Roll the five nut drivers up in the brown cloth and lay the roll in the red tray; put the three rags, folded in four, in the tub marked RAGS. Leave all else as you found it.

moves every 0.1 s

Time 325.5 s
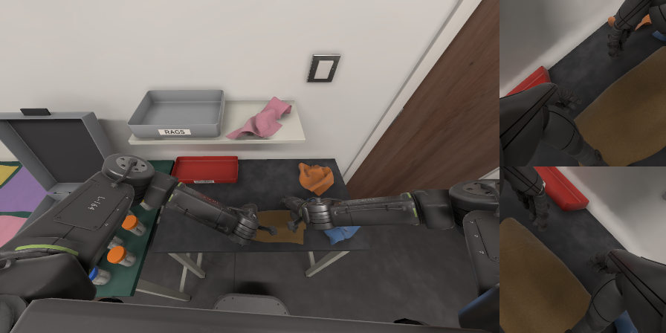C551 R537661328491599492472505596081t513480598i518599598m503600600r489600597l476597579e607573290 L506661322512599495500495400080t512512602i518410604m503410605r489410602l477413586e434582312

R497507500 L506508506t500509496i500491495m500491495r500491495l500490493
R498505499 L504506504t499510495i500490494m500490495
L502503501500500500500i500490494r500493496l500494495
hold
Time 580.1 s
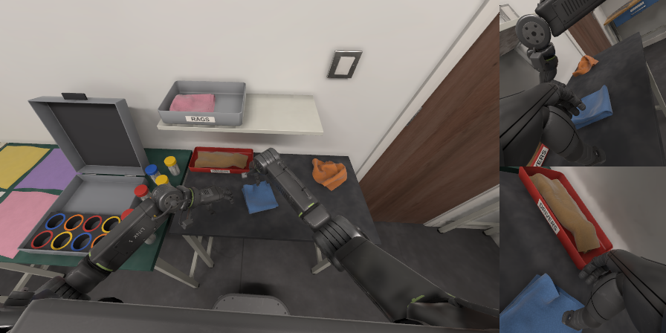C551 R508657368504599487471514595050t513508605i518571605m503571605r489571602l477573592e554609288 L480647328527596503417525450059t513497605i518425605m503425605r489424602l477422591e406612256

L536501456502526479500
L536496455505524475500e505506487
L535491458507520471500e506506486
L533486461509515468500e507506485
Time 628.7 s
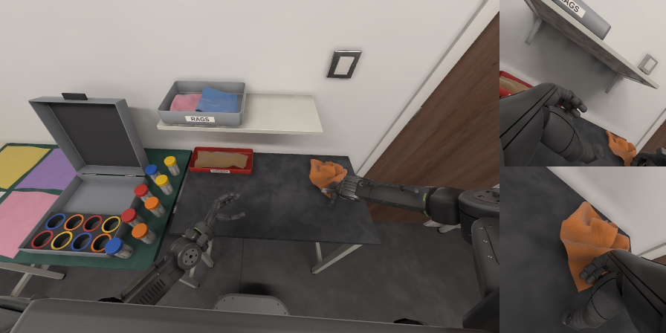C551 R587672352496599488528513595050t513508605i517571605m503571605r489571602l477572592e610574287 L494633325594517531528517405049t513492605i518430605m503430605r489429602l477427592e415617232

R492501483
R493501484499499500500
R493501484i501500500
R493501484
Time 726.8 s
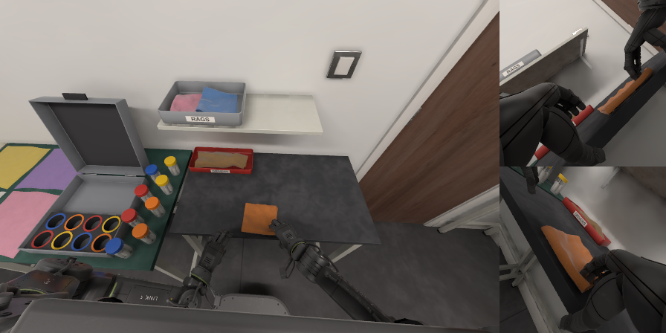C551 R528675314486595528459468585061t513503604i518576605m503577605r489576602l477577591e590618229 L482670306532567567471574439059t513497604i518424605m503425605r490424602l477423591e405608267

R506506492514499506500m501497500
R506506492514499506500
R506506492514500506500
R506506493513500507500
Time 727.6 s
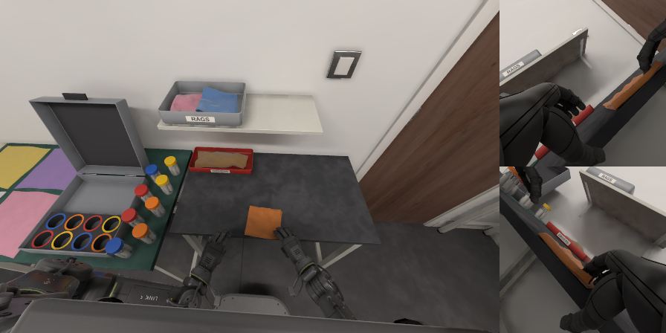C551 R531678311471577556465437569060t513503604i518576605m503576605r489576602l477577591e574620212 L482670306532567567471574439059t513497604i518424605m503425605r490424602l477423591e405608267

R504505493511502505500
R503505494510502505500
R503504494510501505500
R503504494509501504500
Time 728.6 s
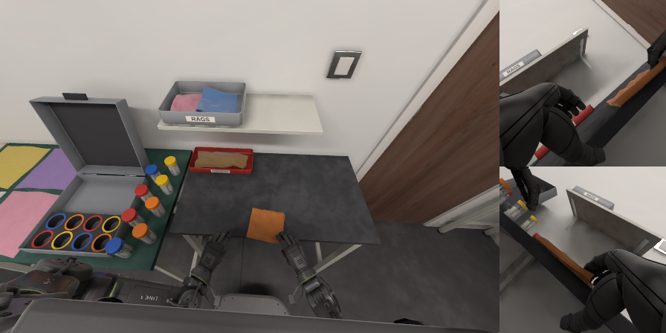C551 R532680308466564569472423557060t513503604i518576605m503576605r489576602l477577591e565621212 L482670306532567567471574439059t513497604i518424605m503425605r490424602l477423591e405608267

L511501503501499500500e508507496
L522502507502499499500e515513494
Ri500499500 L529503509503500499500e521516496
Rm500498500 L531503510
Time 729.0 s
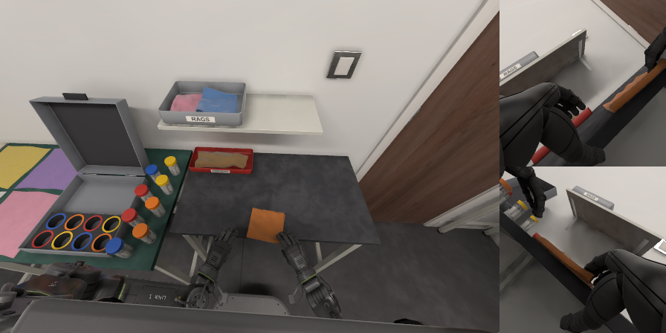C551 R532680308467564569472423557060t513503604i517576605m504576606r489576602l477577591e565621212 L488671309532565568472576441059t513497604i518424605m503425605r490424602l477423591e410612266

Rm500498499 L529504509
Ri501499500 L527505509
L525506509
L523507508
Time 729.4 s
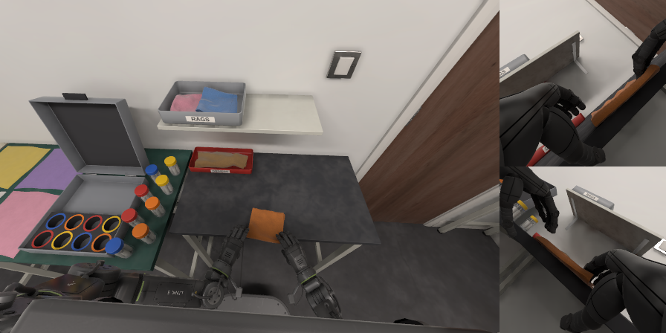C551 R532680308467564569472423557060t513503604i518576605m504576605r489576602l477577591e565621212 L498673312532565569472576442059t513497604i518424605m503425605r490424602l477423591e418616267

L516508505
Rm499497500 L508509502500500500500
Ri500499500 L502509500
L500510499
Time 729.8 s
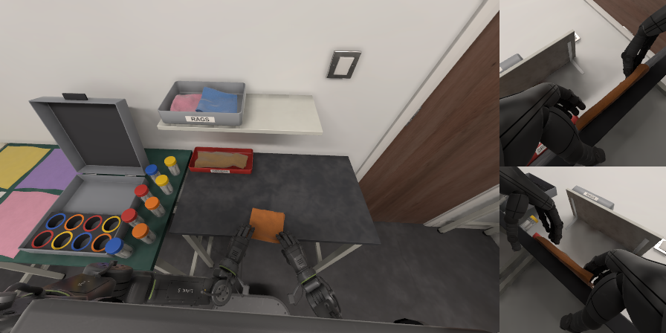C551 R532680308466564569472423557060t513503604i518576605m503576605r489576602l477577591e564621212 L502676314532565569472576442059t513497604i518424605m503425605r490424602l477423591e423618267

L500510499
L500510499
L500507497
R500501498 L500503495
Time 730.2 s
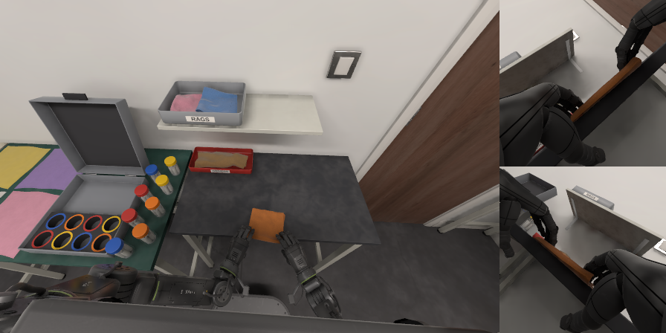C551 R532680308466564569472423557060t513503604i518576605m503576605r489576602l477577591e564621212 L502680313532565569472576442059t513497604i518424605m503425605r490424602l477423591e425619267

L500500493
R500501497 L500500492
R500500497 L501500492
R500500497m501497500 L501500492
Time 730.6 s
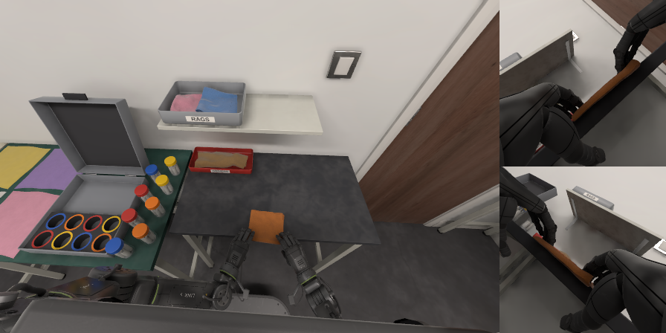C551 R532680308466564569472423557060t513503604i518576605m503576605r489576602l477577591e564621211 L502680311532565569472576442059t513497604i518424605m503424605r490424602l477423591e425620265

L501500492e499502492
R500500498i499499500 L500500492e499503490
Li500501500e499502492
hold
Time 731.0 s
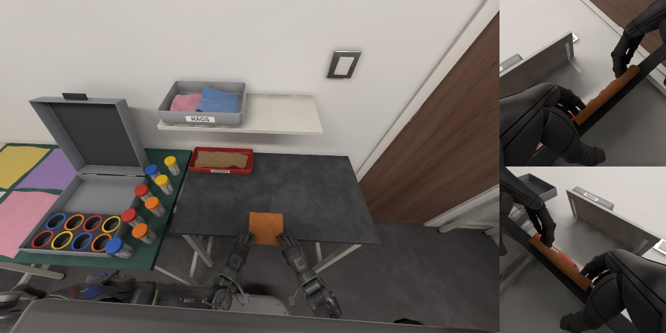C551 R532680307467564569472423557060t513503604i517576605m504576605r489576602l477577591e564621211 L502680308532565569472576441060t513497604i518424605m503424605r490424602l477423591e424620263

hold
Rm500497500
Ri501499500
hold
Ri501499501
hold
L500500500
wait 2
R499499500t500503500i500498499m500496500r500497500l500497501 L500499501t500497500i500502500r500505500l500504501
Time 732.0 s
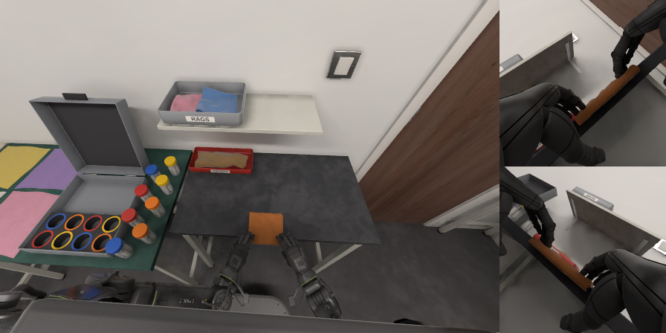C551 R532680307466564569472423557060t513503604i518575606m504576605r489576602l477577591e564621211 L502680308532565569472576442060t513497604i518424605m503424605r490424602l477423591e424620262

R499498501t500506500m500495500r500495500l500495501 L501498502t500492500i500505500m500502500r500507500l500506501
R499497502i500497500m500495500l500494501 L501497502t500497500i500504500r500502500l500502500
R499497502t500505500i500494500m500495500r500495500l500495500 L501496502t500495500i500506500m500505500r500504500l500504500
R498496502t500505500m500495500r500495500l500496500 L501496502t500495500i500506500m500505500r500505500l500504500
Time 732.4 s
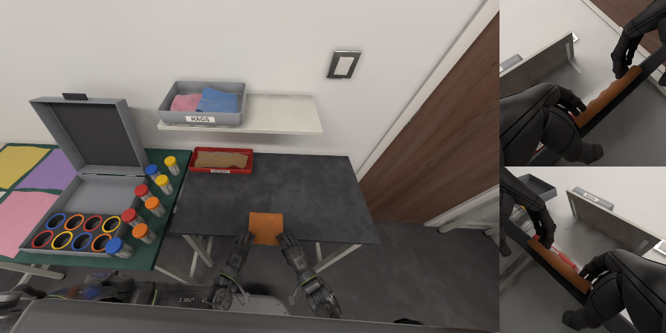C551 R532679308466564569472423557051t513509604i518572605m504572605r489571602l477571592e565621210 L502679309532565569472576441051t513492604i518428605m503427605r490429602l477428592e424620263

R498496502t500505500i500495500m500495500r500495500l500496500 L501496503i500506500m500507500r500505500
R499496502t500504500i500495500m500495500r500495500l500496500 L501496502t500496500i500505500r500505500l500504500
R499496502t500504500i500495500m500493500r500495500l500496500 L501496502t500496500i500505500m500506500r500505500l500504500
R499496502t500504500i500495500m500495500r500495500l500496500 L501496502i500505500r500505500l500504500
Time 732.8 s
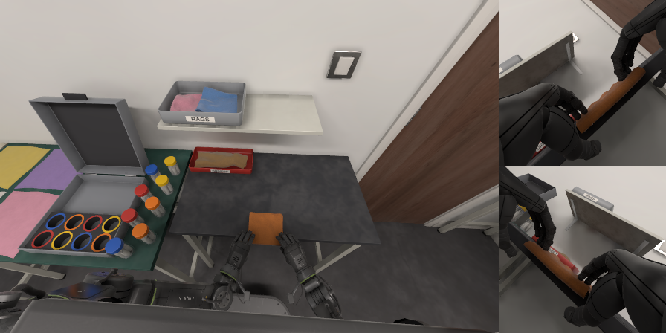C551 R531677309466564569472423557040t513514604i518565605m504566605r489564602l477566592e565621210 L503678310532565569472576442039t513486604i518435605m503434605r490436602l477434592e424620263

R499496502t500506500i500495500m500493500r500495500l500496500e497500499 L501496502t500494500i500505500m500506500r500505500l500504500
R499496502t500504500i500495500r500495500l500495500 L501496502t500496500i500504500r500505500l500504500
R498496502t500506500i500493500m500493500r500495500l500495500 L502496501t500494500i500506500m500506500r500505500l500506500
R498496502t500504500r500495500l500495500 L502496501i500504500r500505500
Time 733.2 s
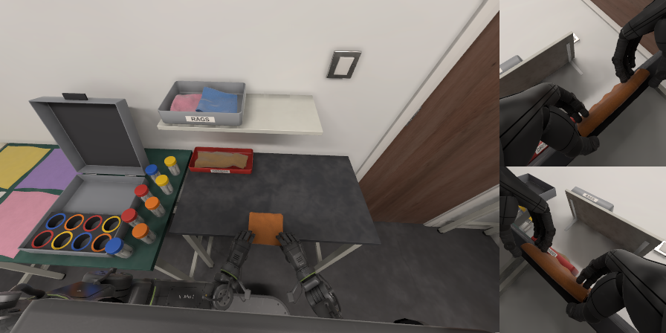C551 R531676309467564569472423558028t513519604i518559605m504560606r489558602l477560592e564621210 L503676311532565569472576442028t513481604i518441605m503440605r490442602l477439592e423619264

R498496501t500506500i500495500m500493500r500495500l500495500 L501496501t500494500i500506500m500506500r500505500l500505500
R499496501i500495500m500494500r500495500l500495500 L501496501t500491500m500507500r500505500l500505500
R499496501t500504500i500495500m500494500r500495500l500494500 L501496501t499496500i500504500m500504500r500505500l500506500
R499495501t500504500i500495500m500494499r500495500l500494500 L502495501t499496500i500504500m500504500r500505500l500506500
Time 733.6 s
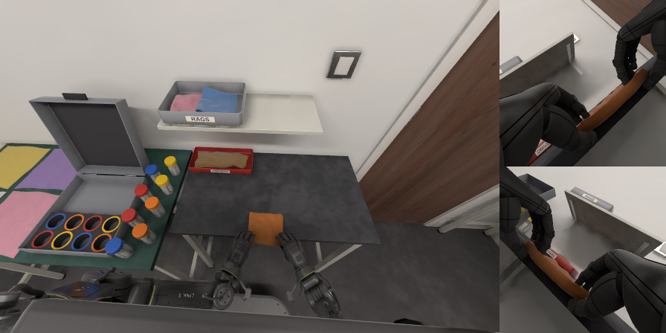C551 R530675310467564569472423558016t513524605i518553605m503553606r489552602l476554592e564621210 L504675312532565569472576441014t513473605i518446605m503447605r490448602l477446592e423619264

R499496501t500505500i500494500m500493499r500495500l500494500 L501496501t500496500i500504500m500505500r500505500l500506500
R499497501t499505500i500494500r500494500l500494500 L501497501i500504500r500505500l500506500
Rt499505500i500494500m500495500r500494500l501494500 Lt500495500i500505500m500505500r500506500l500506500
Rt500505500i500494500m500495500r500494500l501494500 Lt500495500i500505500m500505500r500506500l500506500
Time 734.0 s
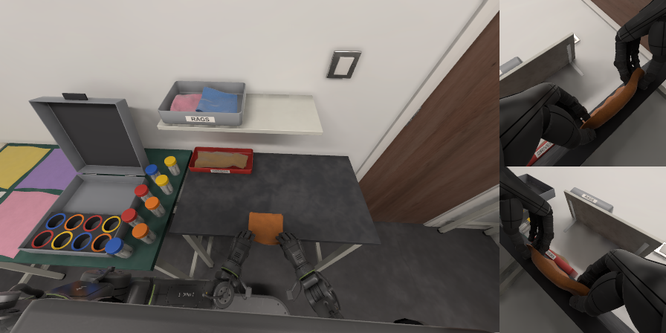C551 R530674311466564569472423557005t513529605i518547606m503547606r489545602l476546592e564621210 L504674312532565569472576442006t513470605i518451605m503451605r490454602l477453592e423619264

Rt500506500i500493499m500495500r500494500l500494500 Lt500494500i500505500m500505500r500506500l500506500
Rt500507499i500492498m500493499r500495500 Lt500493500i500506500m500506500r500506500l500505499
Rt500507499m500492499 Lt500491499i500507499m501507499
Rt500510497i499494498m500496498 Lt500495498i500508498m501508499
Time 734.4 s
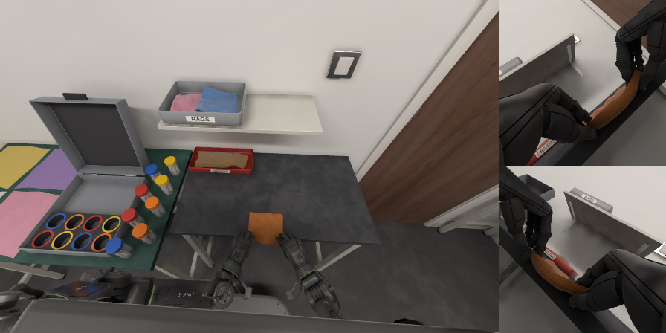C551 R530673311466564569472423557003t513529606i519544606m503545607r489539603l476541592e565621210 L504674312532565569472576442003t513470607i518454607m503454607r489461603l477460591e423619264

Rt501520494i498489496m501493496 Lt500488497i499506498m501505498
Rt502528489i497485494m501491495 Lt501478493i498510496m500507496
Rt503530488i497484493m501489495 Lt502469489i498513495m501508495
Lt502468487i499515494m501510495
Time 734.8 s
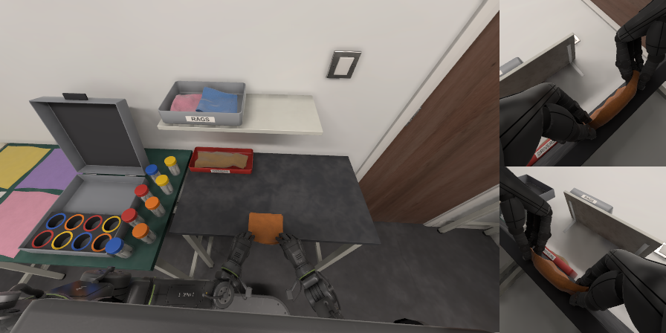C551 R530673311466564570472423557001t513531606i519544606m503545607r489539603l476540592e565621210 L504674312532565569472576442001t513469606i517454606m503455607r490462603l477460591e423619264

Lm501510495
Rt503528487
hold
hold
hold
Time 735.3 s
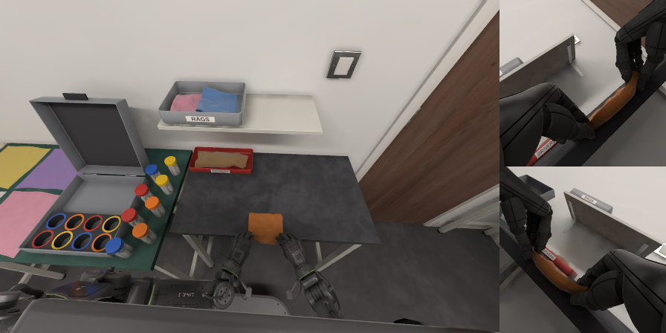C551 R530673311466563570472423557001t513531606i518544606m502545607r489539603l476540592e565621210 L504673312533564569472576442001t512468606i514454606m503455607r490462603l477460591e422619264

R500491502498500500500 L500491503499501500500
R501481504497499500500 L500481505498502500500
R501473506496499499500 L500473507497502500500
R501471507496499499500 L501470508497502500500
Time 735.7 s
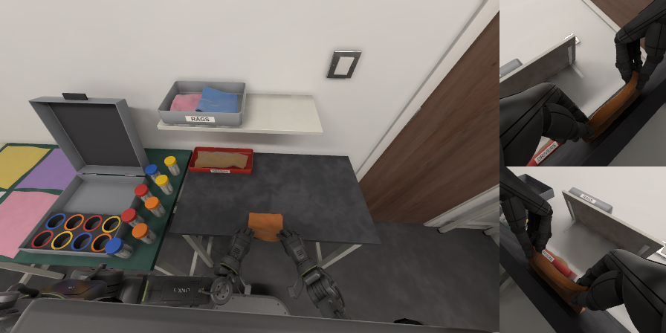C551 R530667312466566567471425560000t513531606i518544606m502544607r489539603l476540592e569619208 L504667313534567567471575440000t512467606i514454606m503455607r490462603l477460591e419617265

R501469508496500500500 L501469509496502501500
R501469509496500500500 L501469511496502501500
R501468511495500500500 L502469512496502501500e487488513
R502468513495501500500 L502468513496502502500
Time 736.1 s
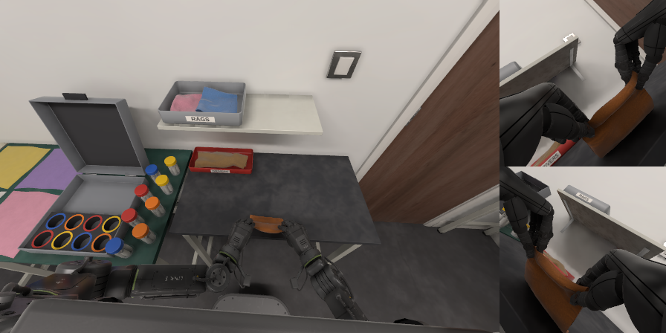C551 R530656316467571562471429564000t513531606i518544606m502544607r489539603l476540592e578617209 L505656317534571562469571437000t512467606i514454606m503455607r490462603l477460591e413613268

R502467514495501501500 L502468514496502502500
R501467514495501501500 L501467515496502501500
R500466515495501501500 L500466516496501501500
R499466516495501501500 L499465516496501501500
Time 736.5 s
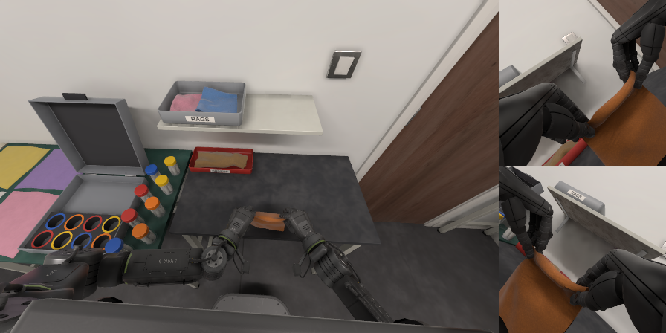C551 R531644321467574558473433569000t513531606i518544606m502544607r489539603l476540592e589615216 L505644323534575557466567434000t512467606i514454606m503455607r490462603l477460591e409609273

R497465517495501501500 L497465517496501502500e491483519
R496465518495501501500 L496465518496501502500e490480521
R495464518495501501500 L495464518496501502500
R494463517495501502500 L493463517496501501500
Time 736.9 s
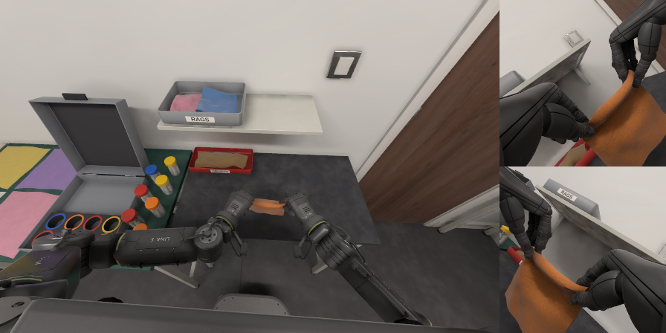C551 R529632328467578554475438574000t513531606i518544606m502544607r489539603l476540592e597614228 L503632329533578553464562431000t512467606i514454606m503455607r490462603l477460591e406602279

R493463515495501502500 L493463516496502501500
R492463514495501502500 L492463515496501501500
R491462513496500501500e507496538 L491463514497501501500
R489462513497499501500e505495539 L489462513498501501500
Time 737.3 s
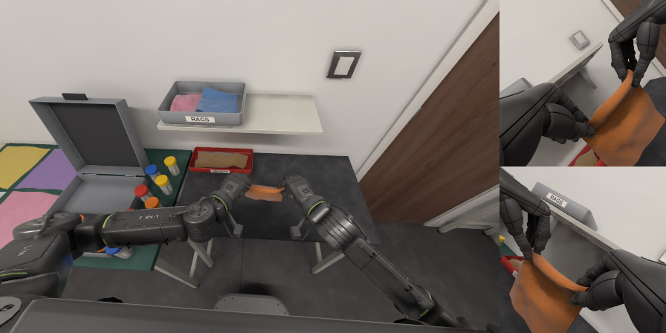C551 R526618333466580549477442578000t513531606i518544606m502544607r489539603l476540592e600613240 L501619335533581549462558428000t512467606i514454606m503455607r490462603l477460591e403595285

R488461512498498502500 L487461512498501501500
R486460512498498502500 L485460512498501501500e486468512
R484459511498498502500 L483460511e484466509
R482460511498498502500 L482460511498501501500
